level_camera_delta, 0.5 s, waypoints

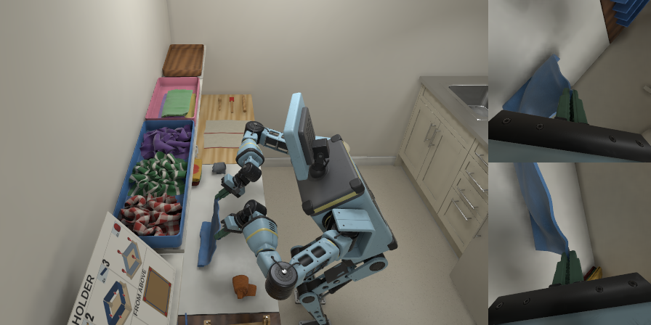R -101 1160 1203, -72 69 -6, -69 -72 1, 3. L -89 1162 971, -72 70 -5, -60 -65 -46, 3. Base. Camera 1348, 1 62 78, 100 -2 0

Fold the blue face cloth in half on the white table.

R527528501500500493501 L528529502498502493501 B500500500
